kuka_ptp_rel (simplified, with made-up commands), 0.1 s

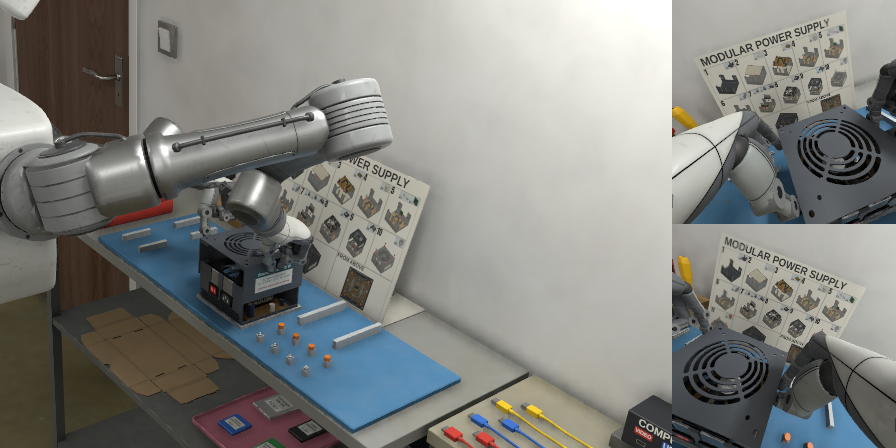R joints 99 52 -109 117 -138 50 -59, 584 -87 134, 6 28 -96, 100 -7 4, 0, tips 17 39 134, 17 60 135, 7 47 77, -11 44 69. L joints 44 46 -57 127 29 -78 88, 588 77 135, 0 -33 -95, -100 -2 1, 50, tips 11 -5 133, 14 -95 135, 7 -47 79, -11 -44 70. Torso joints 781. Base. Camera -435 -1270 922, 64 65 -41, 74 -67 9

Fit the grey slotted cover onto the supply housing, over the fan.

R: PTP_REL {A1 -0.98, A2 -0.60, A3 0.04, A4 -0.37, A5 -0.98, A6 0.37, A7 0.35}
L: PTP_REL {A1 -0.81, A2 -0.30, A3 -0.39, A4 -0.62, A5 -1.03, A6 0.75, A7 -0.18}
L: GRIP(48.8)
